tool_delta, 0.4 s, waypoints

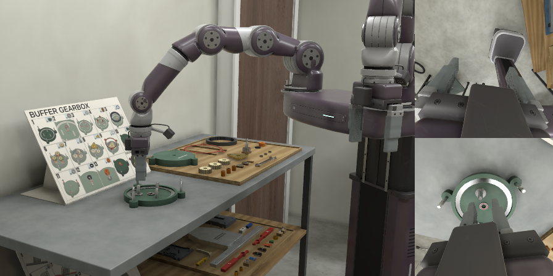R -195 411 1431, 0 100 0, -5 0 100, 31. L 350 209 1008, 0 100 0, -41 0 91, 94. Base. Camera 483, 0 20 98, 100 -1 0

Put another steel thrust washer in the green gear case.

R384607486500499522503 L500500500500500500500 B500500500
